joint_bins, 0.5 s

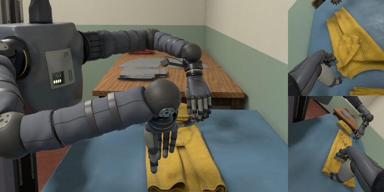R joints 64 38 -49 76 107 -101 -76, 527 -186 82, -5 10 -99, -41 90 11, 46, tips 15 17 125, 21 77 125, 4 77 126, -13 78 122, -28 80 109. L joints 94 73 -99 115 96 -57 -14, 463 276 63, -9 11 -99, -60 79 14, 45, tips 15 -17 124, 21 -77 125, 4 -77 125, -13 -77 122, -28 -79 110. Torso joints 550. Base. Camera 875 -950 438, -43 87 -23, 90 44 0

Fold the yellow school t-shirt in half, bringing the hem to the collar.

128 128 128 128 128 128 128 122 128 128 128 128 128 128 128 128 128 128 128 128 128 128 128 131 109 139 120 139 127 127 122 128 128 128 128 128 128 128 128 128 128 128 128 128 128 128 128 128 128 128
